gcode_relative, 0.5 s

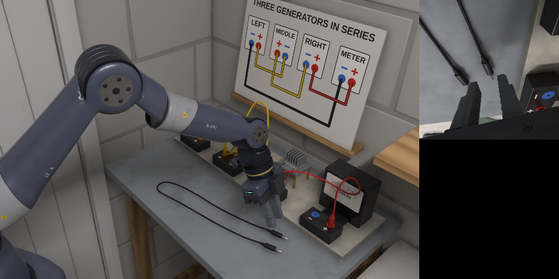R 432 -487 56, -10 -36 -93, 96 -29 1, 25. Camera -298 -570 760, 79 26 -56, 32 -95 0

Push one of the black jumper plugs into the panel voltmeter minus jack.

G91 G1 X-0.8 Y-2.7 Z-12.1 A0.0 B0.3 C0.8 S24.6
